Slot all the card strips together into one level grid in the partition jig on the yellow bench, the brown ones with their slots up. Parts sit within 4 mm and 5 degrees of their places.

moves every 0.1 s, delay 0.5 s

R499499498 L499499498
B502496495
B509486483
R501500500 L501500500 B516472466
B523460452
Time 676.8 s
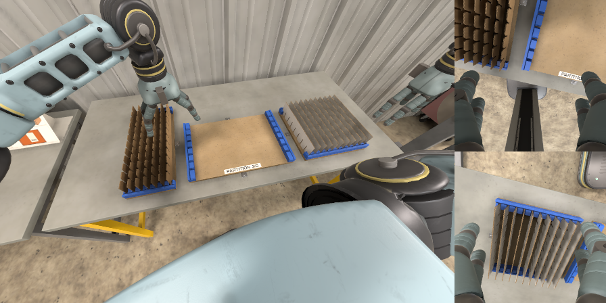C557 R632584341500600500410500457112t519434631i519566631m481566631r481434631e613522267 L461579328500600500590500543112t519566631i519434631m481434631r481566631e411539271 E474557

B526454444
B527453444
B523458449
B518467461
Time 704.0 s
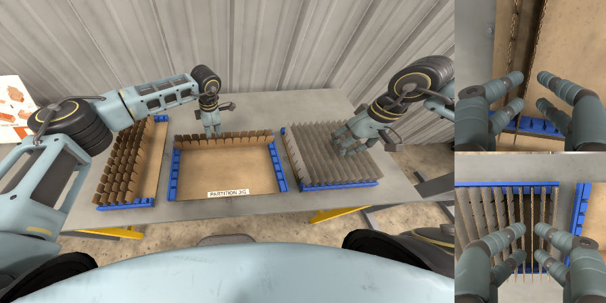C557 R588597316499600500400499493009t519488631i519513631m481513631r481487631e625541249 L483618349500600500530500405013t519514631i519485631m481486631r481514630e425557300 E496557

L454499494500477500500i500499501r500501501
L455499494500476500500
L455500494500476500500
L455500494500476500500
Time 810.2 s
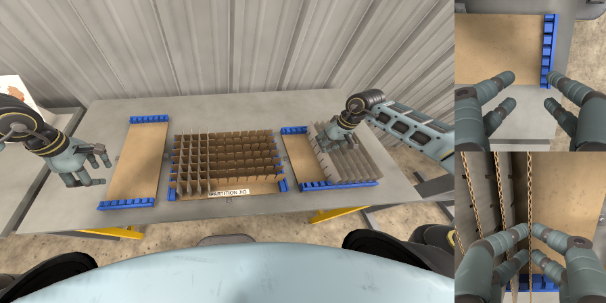C557 R599629340500600500400500493000t518493630i519507630m481507631r481493631e620561267 L406602299500600500508500400034t519525631i519475631m481475631r481525631e371548231 E496557

R437481495
R432492494
R430497494
R430499493
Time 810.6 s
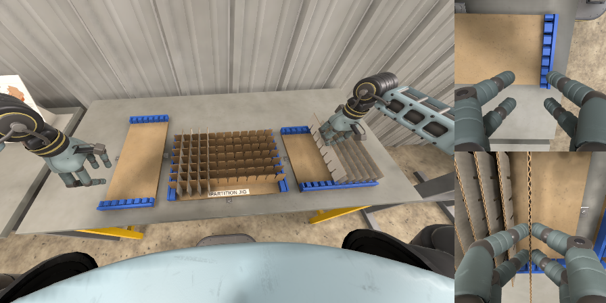C557 R594615339500600501400500493000t518493630i519507630m481507631r481493631e620557267 L406602299500600500508500400034t519525631i519475631m481475631r481525631e371548231 E496557

R430500493
R430500493
R431500493e463507536
R431499493e459506535
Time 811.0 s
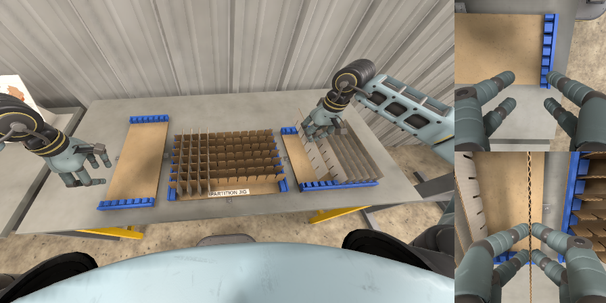C557 R573609338500600500400500493000t518493630i519507630m481507631r481493631e617558274 L406602299500600500508500400034t519525631i519475631m481475631r481525631e371548231 E496557

R431499493
R430499494
R430500494
R431500493
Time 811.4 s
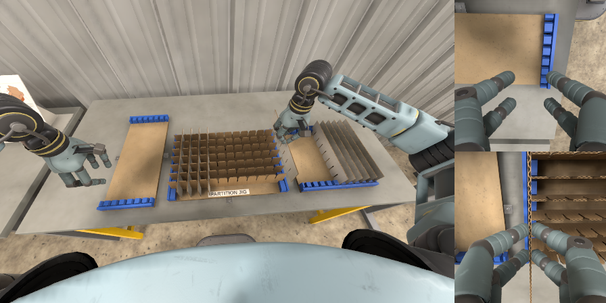C557 R548609336500600500400500493000t518493630i519507630m481507631r481493631e608563286 L406602299500600500508500400034t519525631i519475631m481475631r481525631e371548231 E496557

R432500493
R436500494
R442500494
R455501495
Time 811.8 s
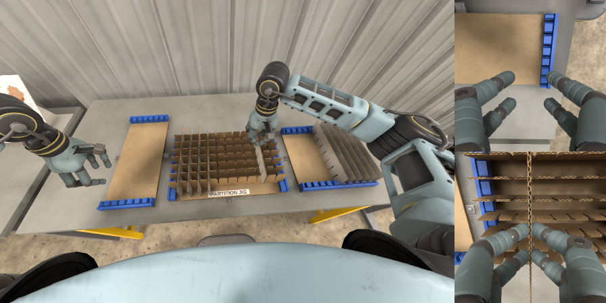C557 R524609334500600500400500493000t518493630i519507630m481507631r481493631e593565297 L406602299500600500508500400034t519525631i519475631m481475631r481525631e371548231 E496557

R469502497
R484502498
hold
hold
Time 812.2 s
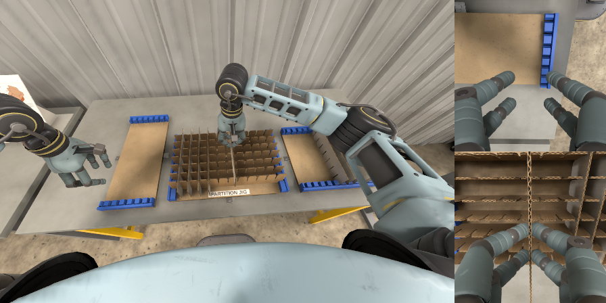C557 R500609333501600500400501493000t518493630i519507630m481507631r481493631e573566305 L406602299500600500508500400034t519525631i519475631m481475631r481525631e371548231 E496557

hold
hold
hold
hold
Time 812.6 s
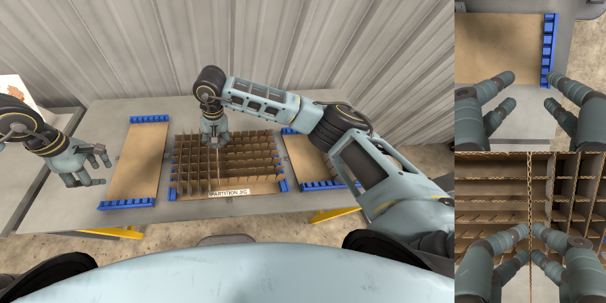C557 R490610332500600500400500493000t518493630i519507630m481507631r481493631e562566307 L406602299500600500508500400034t519525631i519475631m481475631r481525631e372548231 E496557

R502500499
R503500499
hold
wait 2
R501507500
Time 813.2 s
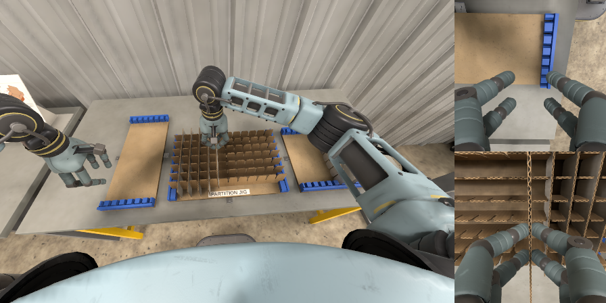C557 R490610332500600500400500493000t518493630i519507630m481507631r481493631e562566307 L406602299500600500508500400034t519525631i519475631m481475631r481525631e372548231 E496557

R500516500
R500526500
R501530500
R501531499
R502531499
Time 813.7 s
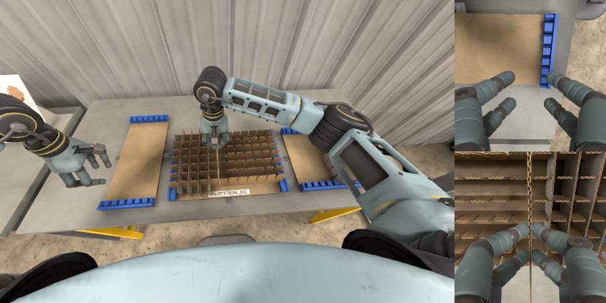C557 R490610332500600500400500493000t518493630i519507630m481507631r481493631e562566307 L406602299500600500508500400034t519525631i519475631m481475631r481525631e371548231 E496557

R502528499
R502524499
R501520497
R501516496
